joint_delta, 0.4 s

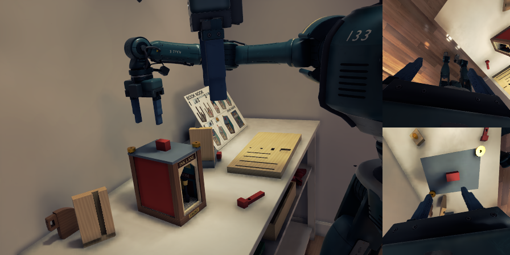R joints 89 37 -77 69 -95 102 156, 570 -267 309, 0 -1 -100, -82 57 0, 70. L joints 138 44 -111 102 -55 98 -127, 403 205 470, 0 0 -100, 0 -100 0, 110. Torso joints 442. Base. Camera 437 653 540, 1 -96 -28, -99 2 -11

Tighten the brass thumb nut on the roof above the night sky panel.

R500503501506504503503500 B500500500
